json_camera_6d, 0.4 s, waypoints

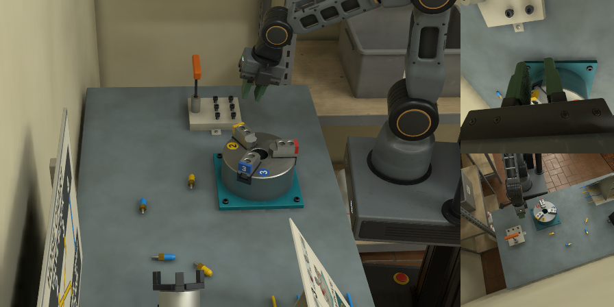R 50 -146 1814, -29 71 64, 95 16 25, 22. Base. Camera 1162, 5 -78 -63
{"arm": {"position": [0.050, -0.146, 1.814], "rotation": [-0.075, -0.688, 0.721, 0.954, 0.162, 0.253], "gripper": 0.022}, "base": [0.000, 0.000, 0.000]}

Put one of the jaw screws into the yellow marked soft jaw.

{"arm": {"position": [0.010, -0.156, 1.922], "rotation": [-0.087, -0.635, 0.768, 0.993, 0.005, 0.117], "gripper": 0.022}, "base": [0.000, 0.000, 0.000]}
